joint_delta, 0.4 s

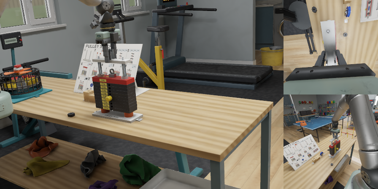R joints 34 31 0 94 1 56 54, 489 -307 1044, 0 1 -100, 100 2 0, 36. Torso joints 584. Base. Camera -536 -1310 1294, 74 61 -28, 61 -78 -9

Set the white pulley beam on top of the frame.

R501503501498502501498516 B500500500
